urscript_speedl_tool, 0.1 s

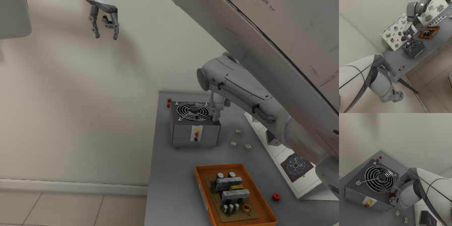R 163 328 566, -1 100 3, 10 -3 99, 9, tips 16 37 134, 25 63 135, 7 60 134, -11 44 63. L -225 165 830, 0 100 0, -100 0 9, 31, tips 13 -18 134, 16 -84 136, 7 -47 80, -11 -43 71. Base. Camera 438, 3 50 86, 100 -7 0

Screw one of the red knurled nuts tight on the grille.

speedl(in_tool([-0.001, -0.003, -0.006, 0.00, -0.10, 1.99]), a=5) # right
rq_move(255) # right
set_thumb([0.000, 0.000, 0.000]) # right
set_index([0.000, 0.000, 0.000]) # right
set_middle([0.000, 0.000, 0.000]) # right
set_ring([0.000, 0.000, 0.000]) # right
speedl(in_tool([0.000, 0.000, 0.000, 0.00, 0.00, 0.00]), a=5) # left
rq_move(178) # left
set_thumb([0.000, 0.000, 0.000]) # left
set_index([0.000, 0.000, 0.000]) # left
set_middle([0.000, 0.000, 0.000]) # left
set_ring([0.000, 0.000, 0.000]) # left
set_base([0.000, 0.000, 0.00])
